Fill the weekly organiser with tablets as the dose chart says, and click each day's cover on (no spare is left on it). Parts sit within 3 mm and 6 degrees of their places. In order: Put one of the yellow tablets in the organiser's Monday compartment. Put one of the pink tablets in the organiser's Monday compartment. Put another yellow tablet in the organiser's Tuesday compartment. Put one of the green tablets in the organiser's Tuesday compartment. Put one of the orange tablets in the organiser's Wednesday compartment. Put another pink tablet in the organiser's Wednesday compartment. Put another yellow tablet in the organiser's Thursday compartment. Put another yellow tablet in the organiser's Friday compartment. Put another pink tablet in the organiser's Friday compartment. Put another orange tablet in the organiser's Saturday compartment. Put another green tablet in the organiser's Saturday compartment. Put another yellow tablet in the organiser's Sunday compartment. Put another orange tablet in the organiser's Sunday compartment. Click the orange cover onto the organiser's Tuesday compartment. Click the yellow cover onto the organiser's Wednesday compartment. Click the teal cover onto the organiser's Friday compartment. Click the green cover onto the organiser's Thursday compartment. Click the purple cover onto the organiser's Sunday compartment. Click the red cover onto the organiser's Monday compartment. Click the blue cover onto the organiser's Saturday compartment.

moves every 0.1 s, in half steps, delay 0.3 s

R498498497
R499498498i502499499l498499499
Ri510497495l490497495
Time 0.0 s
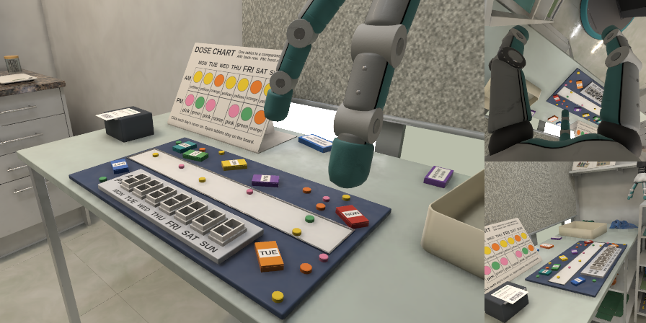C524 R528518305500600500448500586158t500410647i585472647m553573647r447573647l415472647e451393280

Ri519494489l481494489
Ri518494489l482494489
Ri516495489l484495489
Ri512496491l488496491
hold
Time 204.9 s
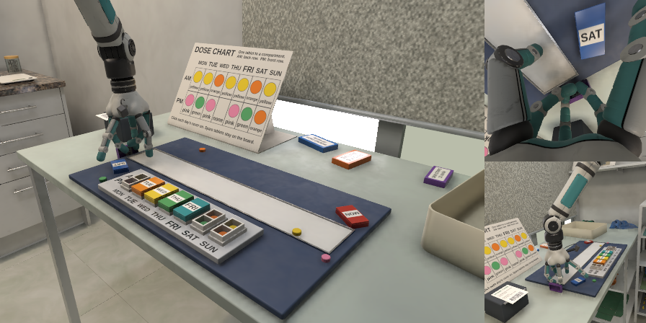C524 R427587474506600495426508567063t500434647i612463630m515521647r484521647l509503629e415451407

R494482502
R496478501
R496478500
R497486499
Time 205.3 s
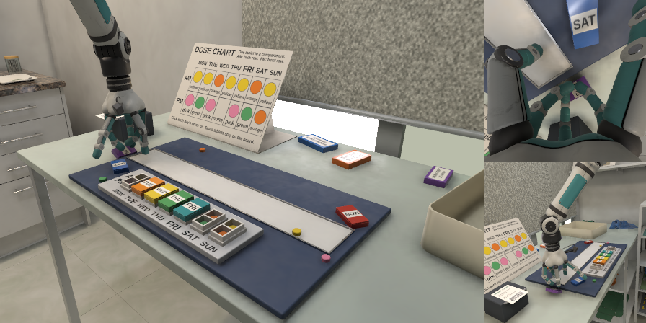C524 R425586476506600495426508567063t500434647i612463630m515521647r484522647l507502633e414450407

hold
hold
hold
hold
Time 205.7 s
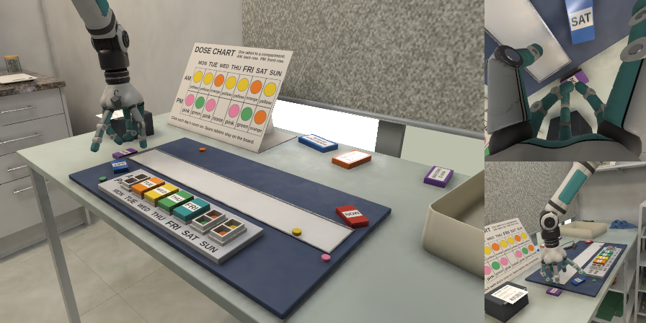C524 R424583477506600495426508567063t500434647i612463630m515521647r484522647l507502633e414449406

R499482498501504502500
R500468500501514502500
R500472504501536502500
R499486509503560501500
R498494511503572503500
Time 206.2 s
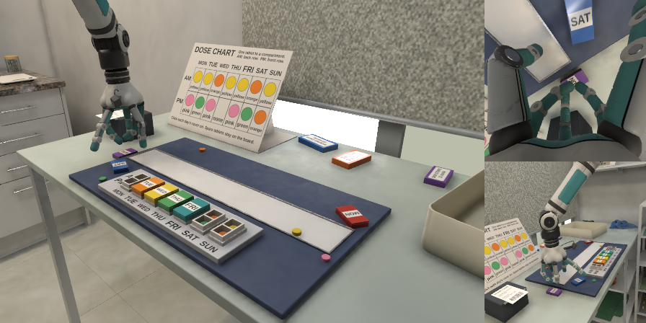C524 R424581477505600495428507569063t500434647i612463630m515521647r484522647l507502633e414447406

R497496514503572503500
R497496514504572500500
R496498512504572500500
R497498510506572500500
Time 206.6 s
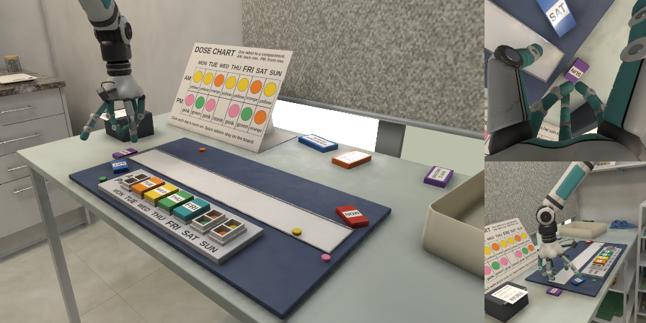C524 R423578480501600495466505594063t500434647i612463630m515521647r484522647l507502633e415448406

R498500507506572500500
R498502505504572499500
R498506505504570499500
R497520508504556499500
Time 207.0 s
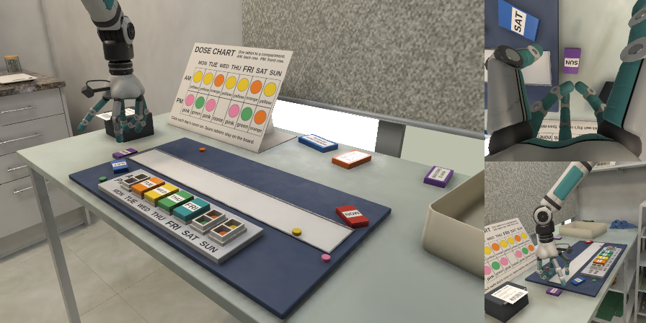C524 R423578483500600499520501598063t500434647i612463630m515521647r484522647l507502633e415449406

R497532508502540499500
R498534505502520499500
R498530501
R499516498
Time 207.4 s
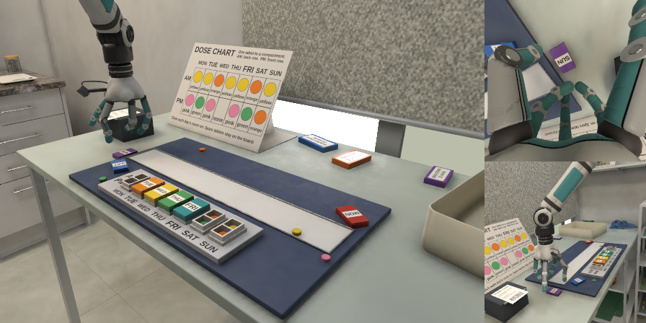C524 R422582485500600501563499578063t500434647i612463630m515521647r484522647l507502633e414453408

R500504496
hold
hold
hold
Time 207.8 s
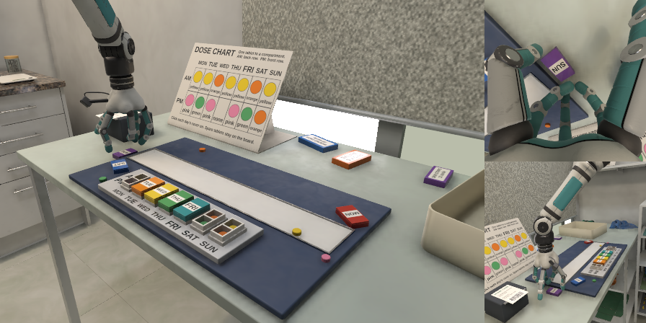C524 R422587486501600501567499575063t500434647i612463630m516521647r484522647l507502633e414457409

R497512499
R497526497
R499528496
R499518498
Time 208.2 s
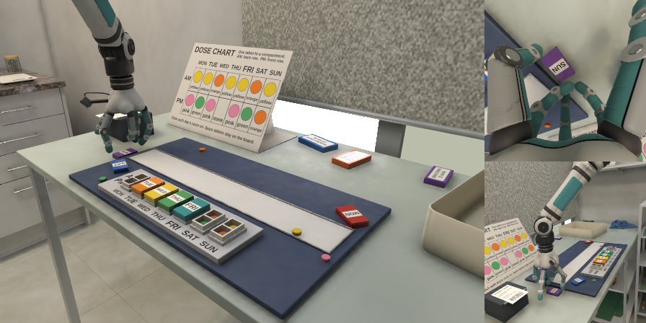C524 R422588486501600501567499575063t500434647i612463630m516521647r484522647l507502633e414458409

R499510496
hold
hold
hold
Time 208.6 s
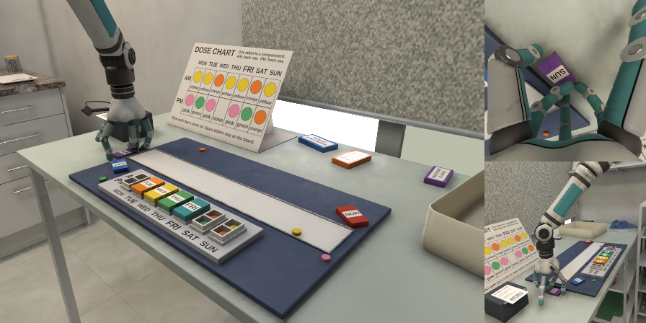C524 R422594486501600501566499575063t500434647i612463630m515521647r484521647l507502633e414462410

hold
Rt500515500m498497500r503497500
hold
Rt500518499r502497500
Rt500516497
Rt500516496m498498499r501497499
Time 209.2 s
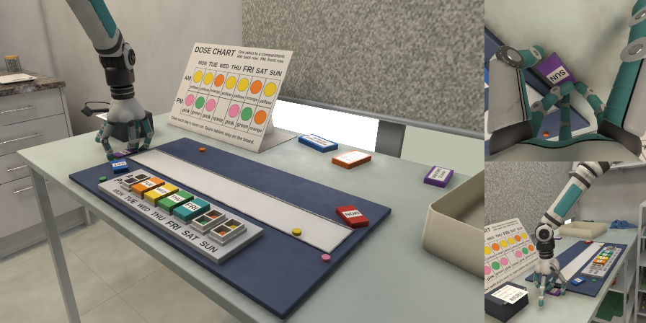C524 R421593486501600501566499575053t500445647i612463630m514519647r486520647l507502633e414462410

Rm498495498r501495498
Rt500512497m497492497r502492497
Rt500509498m497488496r502489496
Rt500507499m497485494r503486494
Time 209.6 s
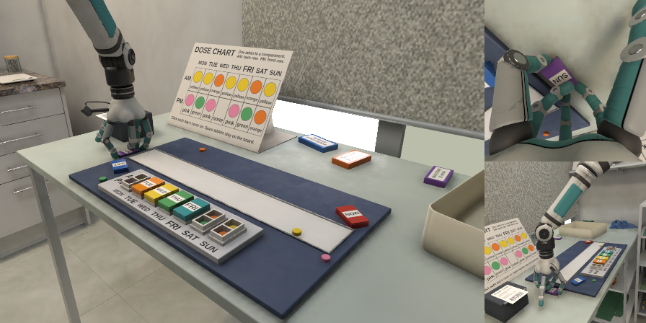C524 R421593486501600501566498575051t500451646i612463630m513522648r486522648l507502633e414461410

Rt500505499m498483493r503484493
hold
hold
R501476497
